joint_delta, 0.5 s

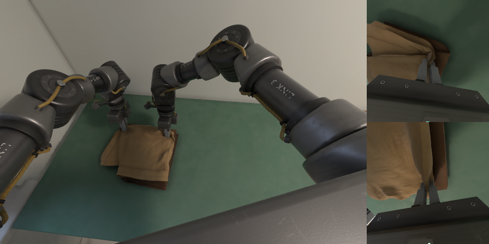R joints 90 -1 -128 70 -53 21 99, 536 -50 58, -15 6 -99, 91 -39 -16, 8. L joints 84 -6 -136 36 -64 37 -153, 616 136 59, -17 4 -98, 91 -39 -17, 7. Torso joints 764. Base. Head -14 53. Camera 121 -18 691, 58 -15 -80, -25 -97 0

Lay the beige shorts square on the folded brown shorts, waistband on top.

R493494493487500494496515 L493504507501513482502540 B500500500
